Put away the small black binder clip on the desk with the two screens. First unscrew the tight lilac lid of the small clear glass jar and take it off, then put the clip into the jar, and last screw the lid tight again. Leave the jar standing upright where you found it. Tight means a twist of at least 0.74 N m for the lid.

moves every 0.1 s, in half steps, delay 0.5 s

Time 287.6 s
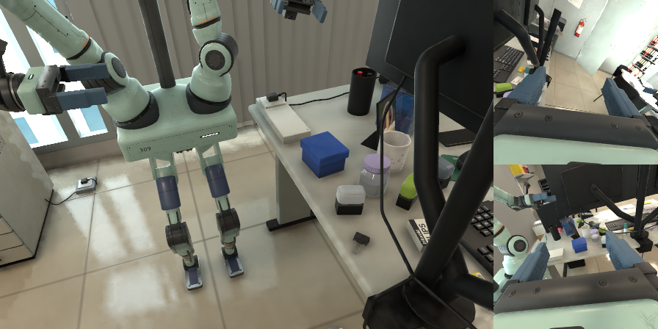C538 R432555393596507528527507404094e369512439 L532546452508507401405471490094e463503504

hold
L502502498
L506508496504498500500
L515518489508496503500
L527534482516494505500
L538550473521492508500
L549566468527488508500
L557580464533486509500e542496471
L563594463537482511500e549496466
L567606461541482511500e557498464
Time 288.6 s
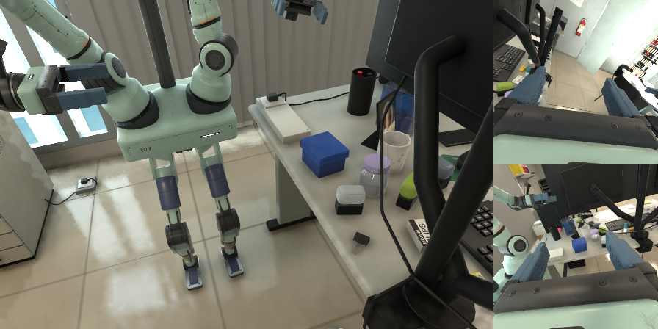C538 R432555393596507528527507404094e369512439 L533548451509510401405471488094e465502503

L567616461545480509500e563500467
L567624463547478510500e567504467
L563626467548478508500e571508469
L559626468546476507500e574512472
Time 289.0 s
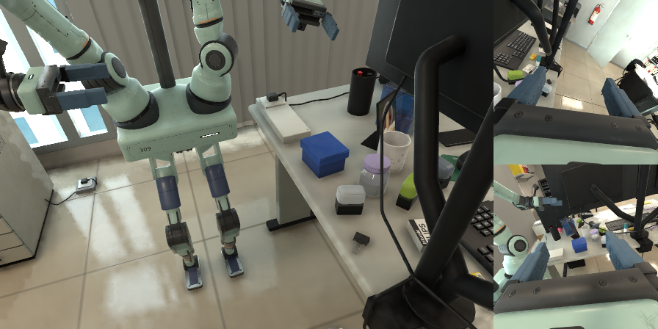C538 R432555393596507528527507404094e369512440 L541559445515527405408469477094e472502499

L552622470544476505500e576516476
L544616473542476503500e578518480
L538606475540476503500e577522484
L530592476538478501500e575524488
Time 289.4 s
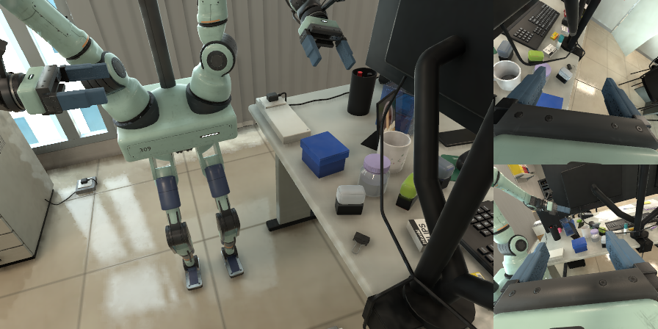C538 R432555393596507528527507404094e369512439 L553579438523551417413472459094e484502493

L522578478534478501500e571526493
L516564479530478500500
L509550481524476498500
L507536483520478498500
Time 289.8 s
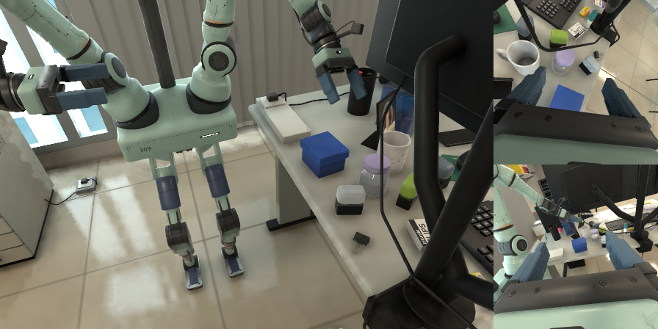C538 R432555393596507528527507404094e369512440 L562600433531571437421482442094e498505490

L503524486518478499500e552528508
L501514490516480499500e549528514
L500506494514482499500e545526517
L500500496510484499500
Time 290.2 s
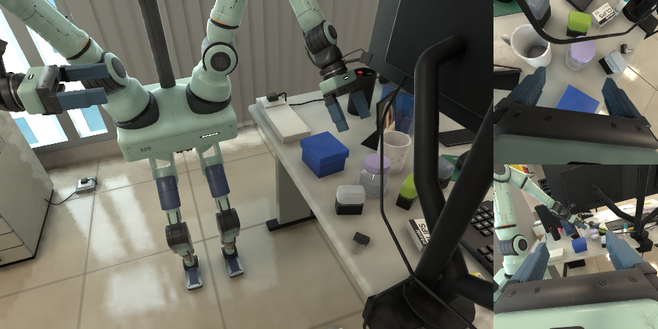C538 R432555393596507528527507404094e369512440 L566614429537582456430494429094e510510489

L500496496508486499500e529518510
L498496498506488498500
L498496500504492500500e519512511
L500496500502496500500
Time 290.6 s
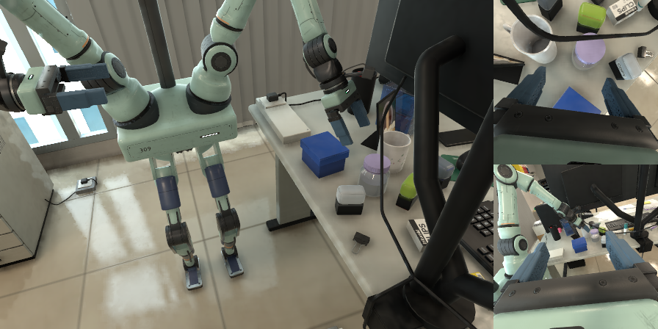C538 R432555392596507528527507404094e369512440 L566618427542586471439503421094e518515491

L500498500
hold
hold
L505512484492500493488
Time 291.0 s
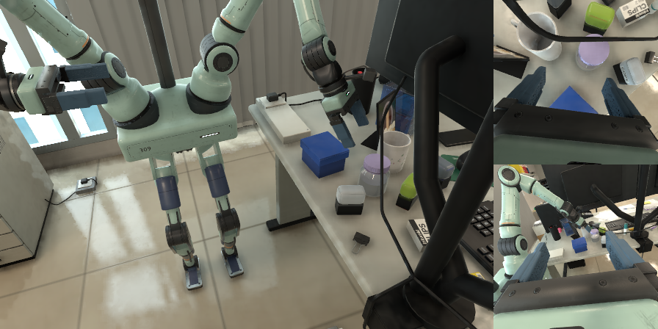C538 R432555393596507528527507404094e369512439 L566618426545587478446507416094e522517492

L510528469485502489500
L522546448477502482500
L529556434471504480500
L537550435475504482500
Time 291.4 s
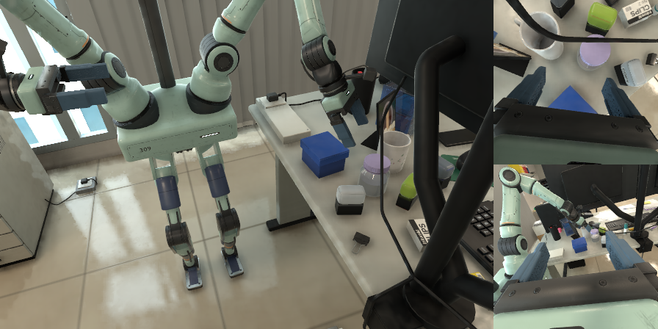C538 R432555393596507528527507404094e369512439 L566617426545587479447508416094e523518493

L542540445483502487500
L543526461e543562491
L538520473
L525512484
